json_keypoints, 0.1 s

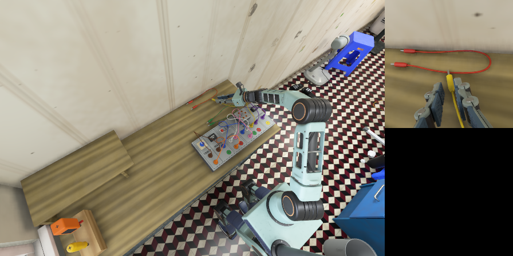R 692 -188 40, 69 34 -64, 44 -90 0, 20. Base. Camera 248 396 952, 36 -30 -88, -58 -81 4
{"arm": {"points": [608.8, -228.1, 116.7, 683.4, -169.8, 40.4, 700.9, -205.7, 40.5]}, "base": [0.0, 0.0, 0.000]}

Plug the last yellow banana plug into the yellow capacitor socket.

{"arm": {"points": [620.9, -221.9, 103.7, 696.2, -164.5, 27.5, 713.2, -200.1, 27.6]}, "base": [0.0, 0.1, 0.000]}
